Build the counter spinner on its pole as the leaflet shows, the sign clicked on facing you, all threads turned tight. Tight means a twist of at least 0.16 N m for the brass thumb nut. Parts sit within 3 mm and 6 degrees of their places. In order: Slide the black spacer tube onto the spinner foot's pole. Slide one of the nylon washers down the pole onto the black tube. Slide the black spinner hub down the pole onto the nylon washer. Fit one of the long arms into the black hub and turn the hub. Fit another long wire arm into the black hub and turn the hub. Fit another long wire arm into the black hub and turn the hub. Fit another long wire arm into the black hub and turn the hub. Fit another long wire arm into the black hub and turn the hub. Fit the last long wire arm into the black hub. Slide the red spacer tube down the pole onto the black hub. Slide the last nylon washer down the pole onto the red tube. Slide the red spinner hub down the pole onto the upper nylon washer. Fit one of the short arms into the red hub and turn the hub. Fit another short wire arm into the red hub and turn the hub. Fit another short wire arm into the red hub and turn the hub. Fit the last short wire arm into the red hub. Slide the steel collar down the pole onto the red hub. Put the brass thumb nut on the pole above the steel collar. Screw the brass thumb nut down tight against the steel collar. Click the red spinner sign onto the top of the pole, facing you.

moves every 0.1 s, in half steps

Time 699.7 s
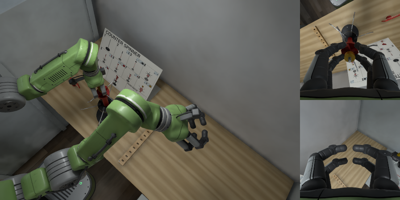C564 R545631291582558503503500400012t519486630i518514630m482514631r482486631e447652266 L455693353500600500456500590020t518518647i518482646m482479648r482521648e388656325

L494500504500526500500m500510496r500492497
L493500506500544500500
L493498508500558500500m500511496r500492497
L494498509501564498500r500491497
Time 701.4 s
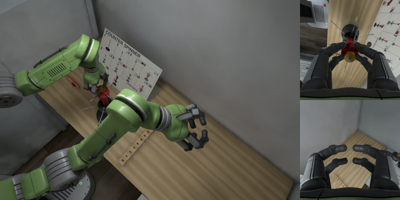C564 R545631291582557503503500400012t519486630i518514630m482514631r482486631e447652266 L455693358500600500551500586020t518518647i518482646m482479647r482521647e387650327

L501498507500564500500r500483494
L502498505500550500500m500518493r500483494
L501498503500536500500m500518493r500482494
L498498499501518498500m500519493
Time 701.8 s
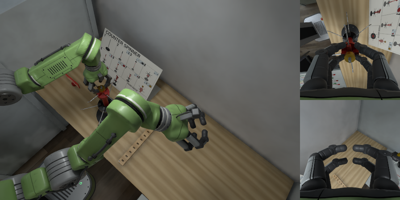C564 R545631291582557503503500400012t519486630i518514630m482514631r482486631e447652266 L456693359500600499577501563020t518518647i518482646m482480647r482520647e388647328

L496498498501506498500r500482494
hold
Lm500520493r500481493
L496498498500502500500
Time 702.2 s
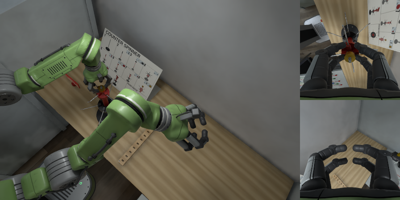C564 R545631291582558503503500400012t519486630i518514630m482514631r482486631e447652266 L456693359500600500580500560020t518518647i518482646m482480647r482520647e387648328

L498498499500514500500r500480493
L499498502500528500500m500521493
L501498503500544500500
L503498503500558500500m500521492r500479492
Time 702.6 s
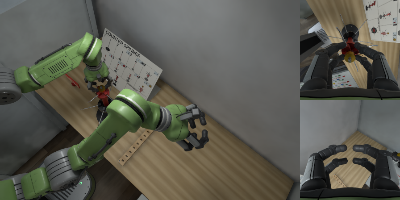C564 R545631291582558503503500400012t519486630i518514630m482514631r482486631e447652266 L457693360500600500592501539020t518518647i518482646m482480647r482521647e388646328

L506498502501566498500
L506498500501566498500m500522491r500478491
L504498495500554500500m500523491r500477491
L501498492500536500500
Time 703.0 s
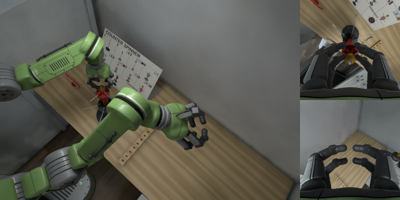C564 R545631292582557503503500400012t519486630i518514630m482514631r482486631e447652266 L459693361500600500600500502020t518518647i518482646m482481647r482521647e389642328

L498498488498518499500r500477491
Lr500476491
hold
L496498490500502500500m500522491r500475490
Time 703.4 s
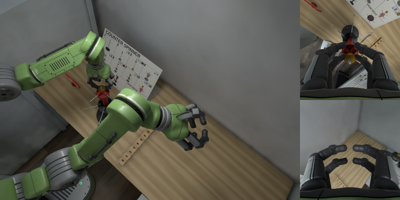C564 R545631292582558503503500400012t519486630i518514630m482514631r482486631e447652266 L459693361500600500600500494020t518518647i518482646m482481647r482521647e389642328

L496498490500504500500
L497498490498512499500r500474490
L498498488498526499500r500474489
L502498490500544500500r500473489e506494500
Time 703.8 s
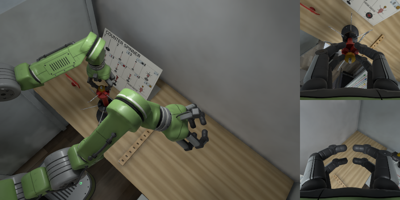C564 R545631291582558503503500400012t519486630i518514630m482514631r482486631e447652266 L460693360500600500598500480020t518518647i518482646m482481647r482521647e390641328

L504498491500558500500e508492501
L504498491500566500500m500523490e511496500
Re503498503 L504498491500564500500r500473488e510500502
L500498494498552499500r500472488e506496500
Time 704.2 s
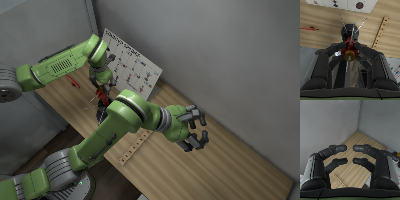C564 R545631291582558503503500400012t519486630i518514630m482514631r482486631e447652266 L462693358500600500580500440020t518518647i518482646m482479647r482519647e391641328

L500496500500536500500m500526489
L500498504501518498500
Lm500526489r500473488
hold
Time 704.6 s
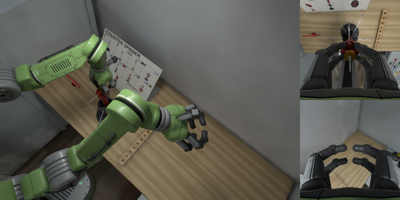C564 R545631291582557503503500400012t519486630i518514630m482514631r482486631e447652266 L462693358500600500573500431020t518518647i518482646m482479647r482519647e391640328

Lm500527489
L500498504500504500500m500527488
L500498504500514500500m500528488
Re502498501 L501498503501526498500e506504500
L503498499503544499500r500472487
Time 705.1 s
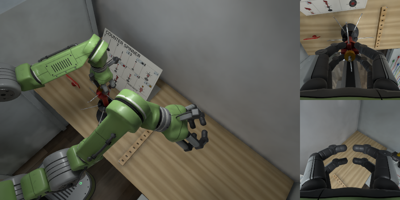C564 R545631291582557503503500400012t519486630i518514630m482514631r482486631e447652266 L462693358500600499568500427020t518518647i518482646m482480647r482519647e392640328

L502498494502558501500m500529487
L500498494500564500500
L497498490501564498500
L495498491501552498500m500529487
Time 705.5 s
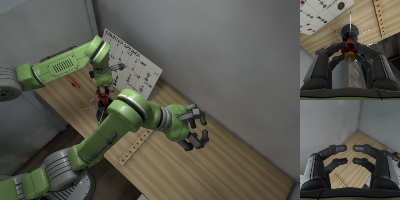C564 R546631291582558503503500400012t519486630i518514630m482514631r482486631e447652266 L464693357500600500533500406020t518518647i518482646m482480647r482520647e392638327

L494498493500538500500r500470486
L489498495499520502500m500530486r500470486
Lr500469486
hold
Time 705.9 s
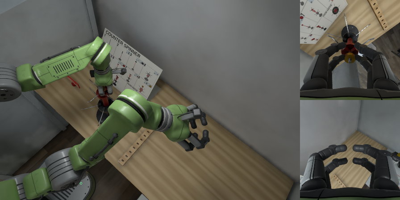C564 R546632291582558503503500400012t519486630i518514630m482514631r482486631e447652266 L465693356500600500511500401020t518518647i518482646m482481647r482520647e392637326

hold
Lt500503499i500497500m500528487r500471486
Lt500508499i500492500m500522489r500477488
Lt500510500i500490500m500518490r500480489
Lm500517490r500481489
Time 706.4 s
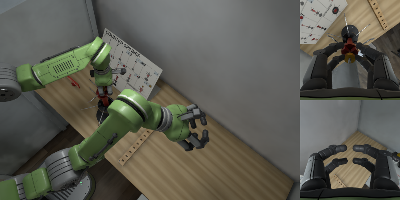C564 R546632291582558503503500400012t519486630i518514630m482514631r482486631e447652266 L465693356500600500511500401032t518524646i518476646m482481646r482520646e392637326

Lm500515491r500483490
Lt500501500m500514493r500484492
Lm500513494r500485493
Lm500511495r500486494
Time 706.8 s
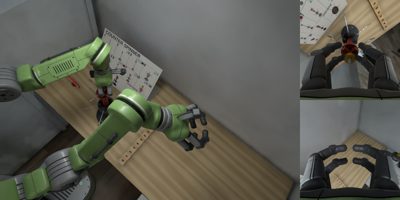C564 R546632291582558503503500400012t519486630i518514630m482514631r482486631e447652266 L465693356500600500511500401040t518528647i518472646m482480644r482521644e392637326

Lm500510496r500487495
Lm500509497r500488496
Lm500508497r500490496
Lt500497500i500502500m500503500r500496500
L489490500t500495500i500505500m500498502r500502502
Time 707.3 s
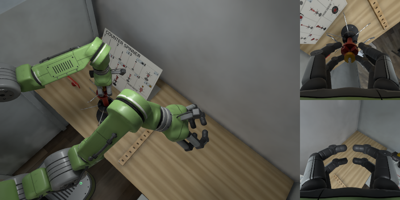C564 R545631291582558503503500400012t519486630i518514630m482514631r482486631e447652266 L464693356500600500510500401040t518528647i518472646m482479644r482521644e392637326

L491482501t500495500m500496502r500504502e503496503
Re506500502 L491470501t500495500i500505500e507496505
Re504498502 L495460502498498499500t500495500i500505500e509490506
L497446507496492498500t500499500i500501500m500501500r500499500e507476514
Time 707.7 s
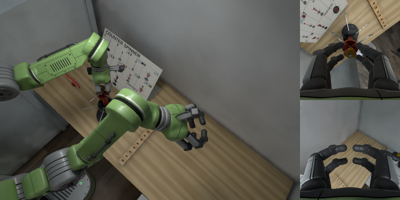C564 R545631292582557503503500400012t519486630i518514630m482514631r482486631e447652266 L463689356500600500511500401028t518522647i518477646m482475646r482525646e392636327

L493440517492484499500t500492498i500511497m500513497r500487497e504460521
L486448535489472500500t500499500i500502500m500502500r500499500e505458536
L478468554487462501500m500503501r500497501
L468500567488454502500
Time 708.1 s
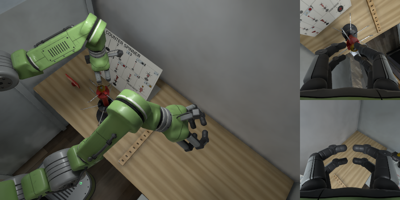C564 R545631291582558503503500400012t519486630i518514630m482514631r482486631e447652266 L462678362501600494526494404017t518517646i518483645m482481645r482519645e393629333

L461528570493448501500
L450552564497446503500m500501500
L445566555500444504500r500499500
L442570546502444505500
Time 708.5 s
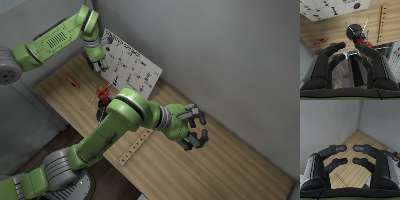C564 R545631292582558503503500400012t519486630i518514630m482514631r482486631e447652266 L454686376502599489560490421021t518519647i518481646m482481647r482520647e388638341

L440572540502446505500
L437574537502446505500
L437574537502444505500
L436574534502442505500
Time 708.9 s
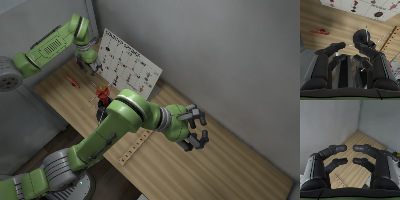C564 R545631291582558503503500400012t519486630i518514630m482514631r482486631e447652265 L443701385502600492587494451021t518519647i518481646m482481647r482519647e380654344

L437574533502444505500
L435574532502444505500
L436572530502444505500
L435572527504442506500
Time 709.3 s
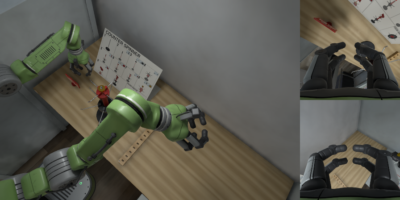C564 R545631292582558503503500400012t519486630i518514630m482514631r482486631e447652265 L430717392502600494600498491021t518519647i518481646m482481647r482519647e371668344

L436572526505442504500
L435570527503442503500
L433572527503442503500
L434570525504442502500
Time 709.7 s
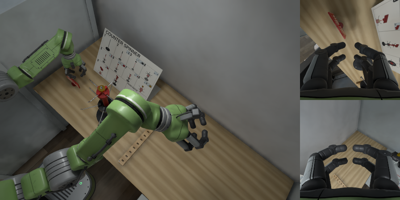C564 R545631291582558503503500400012t519486630i518514630m482514631r482486631e447652265 L415735399500600496592501539021t518519647i518481646m482481647r482519647e363678344

L434570523504442502500
L439564523506448502500
L447556519504454502500
L462538513502466501500
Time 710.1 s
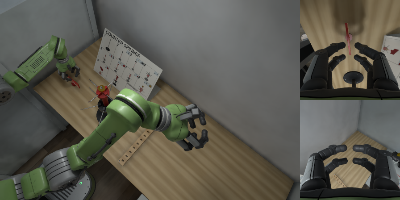C564 R545631291582558503503500400012t519486630i518514630m482514631r482486631e447652265 L402749404500600499571501571021t518519647i518481646m482481647r482519647e356686343

L475524507502478501500
L487510501
L494502500
hold
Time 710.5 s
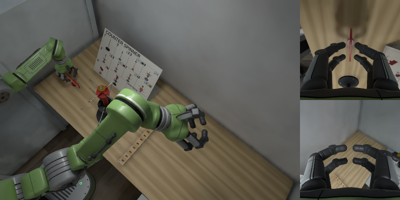C564 R545631291582558503503500400012t519486630i518514630m482514631r482486631e447652265 L399752405500600499563501577021t518519647i518481646m482481647r482519647e354687343

hold
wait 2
L499498497
L501498498
hold
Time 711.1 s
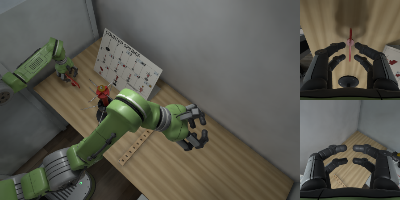C564 R545631291582557503503500400012t519486630i518514630m482514631r482486631e447652265 L400752405500600500563501577021t518519647i518481646m482481647r482519647e354687343

hold
hold
L498508499
L499518497
L499526497
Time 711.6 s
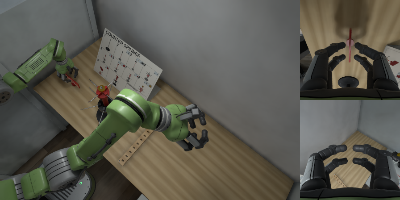C564 R545631291582557503503500400012t519486630i518514630m482514631r482486631e447652265 L400754405500600499564501577021t518519647i518481646m482481647r482519647e354687343

L501532498
L501532498
L497528497
L496518498
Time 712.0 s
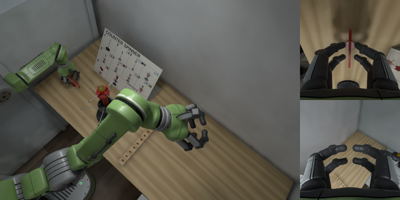C564 R545631291582558503503500400012t519486630i518514630m482514631r482486631e447652265 L400761405499600499564501577021t518519647i518481646m482481647r482519647e355687344

L496512498
hold
hold
hold
Lt500495500i500504500m500505500r500495500
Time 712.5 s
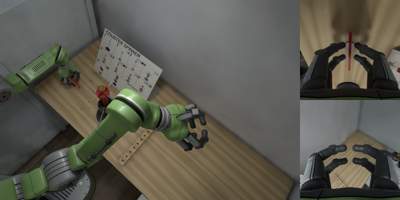C564 R545631291582557503503500400012t519486630i518514630m482514631r482486631e447652265 L400763405500600499563501577021t518519647i518481646m482481647r482519647e355687344

hold
Lt500495500i500504500m500505500r500494500
Lt500495500i500504500m500506500r500494500
Lt500495500i500504500m500505500r500494500
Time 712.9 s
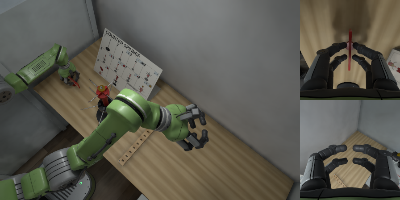C564 R545631291582558503503500400012t519486630i518514630m482514631r482486631e447652265 L400763405500600500563501577011t518513647i518485646m482486647r482513647e355687344

Lt500495500i500504500m500506500r500494500
Lt500495500i500505500m500506500r500494500
Lt500495500i500505500m500503500r500497500
Lt500494498i500508497m500510496r500490496
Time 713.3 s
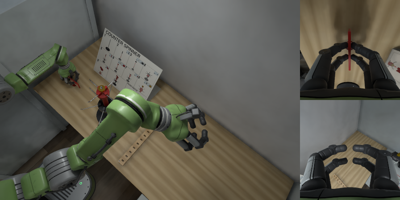C564 R545631291582557503503500400012t519486630i518514630m482514631r482486631e447652265 L400763405500600500563500577004t518508647i518489647m482490648r482509648e355687344

Lt500482489i500526485m500528483r500472483
Lt500471480i500540470m500542468r500458468
Lt500468477i500544465m500545463r500455463
Lt500469478i500543466
Lt500470478m500544465
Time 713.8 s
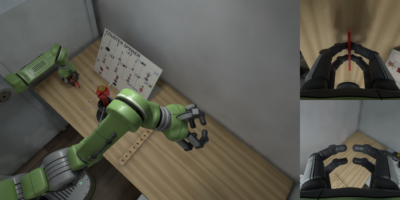C564 R545631291582558503503500400012t519486630i518514630m482514631r482486631e447652265 L400763405500600500563501577000t518506646i518491646m482492646r482507646e355687344

hold
hold
L499492497
L499482497
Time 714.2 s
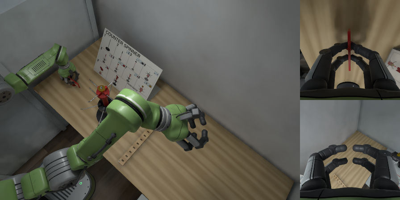C564 R545631291582557503503500400012t519486630i518514630m482514631r482486631e447652265 L400762405500600500563501577000t519505645i518491646m482492646r482507646e355687344

L496464498
L496450498
L498454499
L498466499500500500500
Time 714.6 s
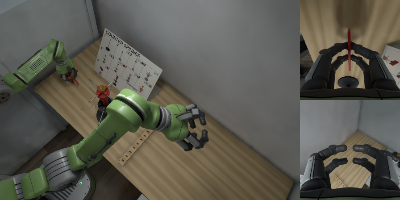C564 R545631291582557503503500400012t519486630i518514630m482514631r482486631e447652265 L400753405500600500564500577000t519505645i518491646m482492646r482507646e354687343

L496480498
hold
L498498499
hold
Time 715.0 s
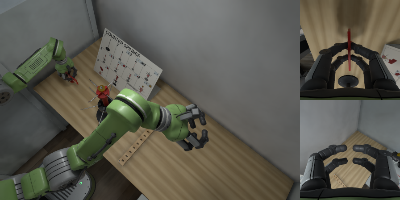C564 R545631291582558503503500400012t519486630i518514630m482514631r482486631e447652265 L400752405500600500563500577000t519505645i518491646m482492646r482507646e354687343

L499496497
L505488498501500498500
L516474498502500496500
L532452496502500494500
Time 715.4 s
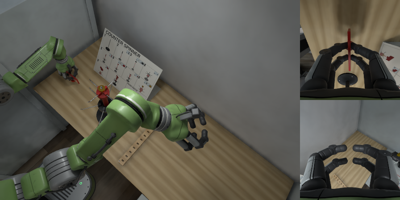C564 R545631291582557503503500400012t519486630i518514630m482514631r482486631e447652265 L402749405501600500563499577000t519505645i518491646m482492646r482507646e355686343

L546432493503500493500
L559418492504500491500
L567410490505500489500
L568406487505500489500
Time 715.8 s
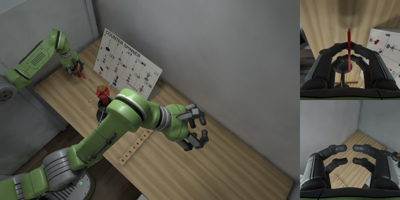C564 R545631291582558503503500400012t519486630i518514630m482514631r482486631e447652265 L417731403509600504563492577000t519505645i518491646m482492646r482507646e360682343

L570404481505500489500
L568408476505500489500
L567408473505500489500
L567410469502500490500
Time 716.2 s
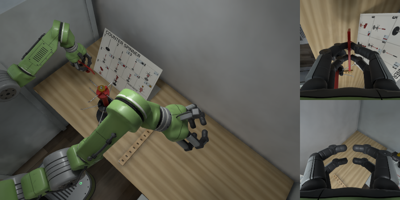C564 R545631291582558503503500400012t519486630i518514630m482514631r482486631e447652265 L430714399515599507562485577000t519505645i518491646m482492646r482507646e367674343

L570410461502500490500
L568416454504500491500
L566418449504500491500
L565420442504502491500
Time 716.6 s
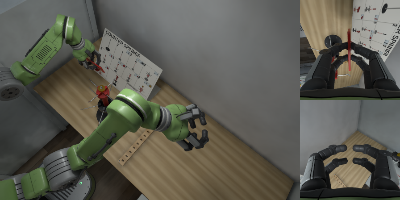C564 R545631291582558503503500400012t519486630i518514630m482514631r482486631e447652265 L448694389522597510561478576000t519505645i518491646m482492646r482507646e376666340

L563426435501502492500
L558432426500500494500
L555438419502500496500
L548444409500502500500t500471480m500544464r500457465
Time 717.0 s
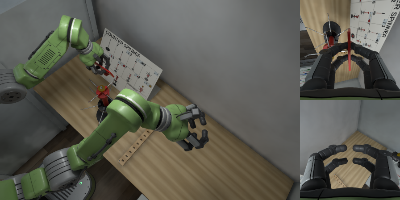C564 R545631291582557503503500400012t519486630i518514630m482514631r482486631e447652265 L461680373526596511561475576000t519505645i518491646m482492646r482507646e384658334

L540452402497502503500
L529462397494502509500
L514472398491502516500
L494482413488504523500
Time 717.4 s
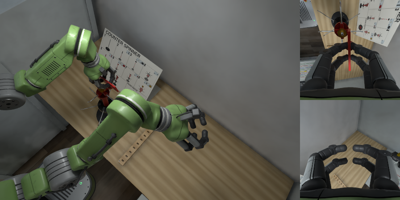C564 R545631291582558503503500400012t519486630i518514630m482514631r482486631e447652266 L467673351517598506563484576000t519505645i518491646m482492646r482507646e391649325

L482490434487504527500
L475496460488504523500
L477498482491504518500
L483498493494502510500
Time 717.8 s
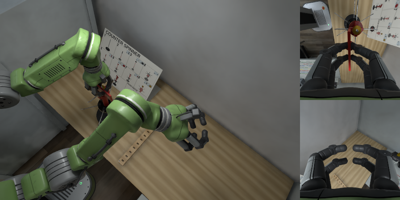C564 R545631291582557503503500400012t519486630i518514630m482514631r482486631e447652266 L463673344502600498567500574000t519505645i518491646m482492646r482507646e393639321

Re502502501 Le500476500
hold
hold
hold
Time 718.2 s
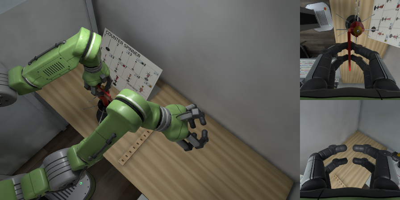C564 R545631291582557503503500400012t519486630i518514630m482514631r482486631e447652266 L462673344501600498567501574000t519505645i518491646m482492646r482507646e392636321

hold
hold
L493500501
hold
hold
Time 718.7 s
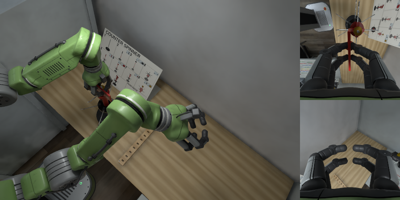C564 R545631291582558503503500400012t519486630i518514630m482514631r482486631e447652266 L462673344501600498567501574000t519505645i518491646m482492646r482507646e392636321

hold
L493498508
L491498518
L487498531
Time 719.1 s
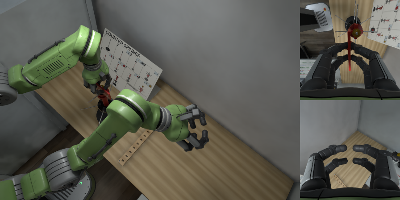C564 R545631291582558503503500400012t519486630i518514630m482514631r482486631e447652266 L461673346501600498567501574000t519505645i518491646m482492646r482507646e392636322

L484500539
L485502541
L487502536
L488502523
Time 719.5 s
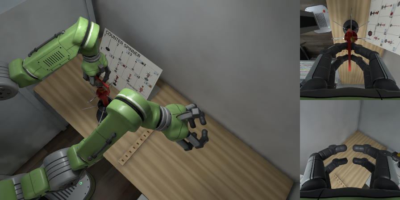C564 R545631292582558503503500400012t519486630i518514630m482514631r482486631e447652266 L459674355501600497567501574000t519505645i518491646m482492646r482507646e391636327

L491506511
L495508502
L496510498
L494510498
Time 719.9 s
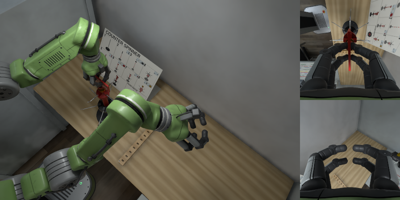C564 R545631291582558503503500400012t519486630i518514630m482514631r482486631e447652266 L459676356501600498567501574000t519505645i518491646m482492646r482507646e391637328

L494510500
L494508500
hold
L496500498
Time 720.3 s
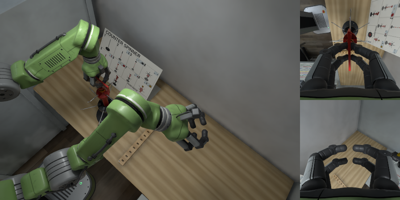C564 R545631291582558503503500400012t519486630i518514630m482514631r482486631e447652266 L459678356501600498567501574000t519505645i518491646m482492646r482507646e390639328

hold
hold
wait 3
L494502498
L494506498
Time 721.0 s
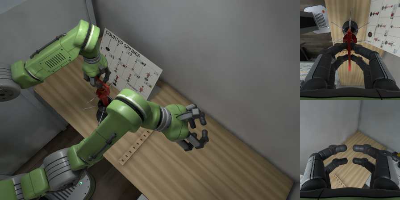C564 R545631291582558503503500400012t519486630i518514630m482514631r482486631e447652266 L459678356501600498567501574000t519505645i518491646m482492646r482507646e390639328

L496510500
L496514500
L496516500i500543465
L494520500
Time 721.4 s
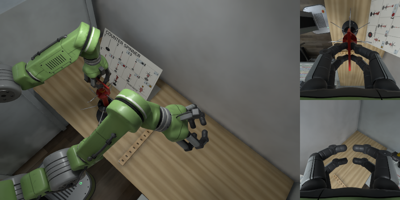C564 R545631291582557503503500400012t519486630i518514630m482514631r482486631e447652266 L459680356502600498567500574000t519505645i518491645m482492646r482507646e390641328

L494528500
L496534500
L496536500t500470479i500542468m500544465
L495536502
